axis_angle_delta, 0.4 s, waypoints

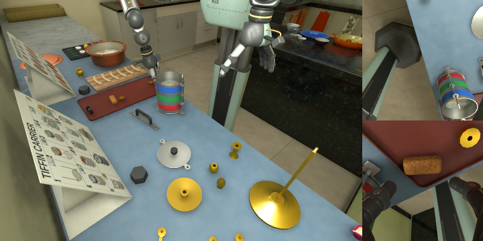R 355 -256 936, -16 14 -98, -71 -70 1, 65, tips 0 -42 145, 23 103 129, 0 41 146, -23 102 129. L 449 243 1182, -1 0 -100, 83 -56 0, 126, tips 0 86 139, 23 -84 140, 0 -84 140, -23 -84 140. Base. Camera 1028 399 1456, -61 -43 -67, -59 81 2

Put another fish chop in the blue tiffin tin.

right position: 0.0 0.0 -0.5; rotation: -0.02 -0.58 -0.81 0.2; gripper: 6.6; thumb: 0.0 -0.2 0.0; index: 0.0 0.0 -0.1; middle: 0.0 0.1 0.0; ring: 0.0 0.0 0.0
left rotation: -0.75 -0.67 0.00 0.1; thumb: 0.0 0.0 -0.1; index: 0.0 -0.1 0.0; middle: 0.0 0.0 0.0; ring: 0.0 0.0 0.0
base: 0.0 0.0 0.0
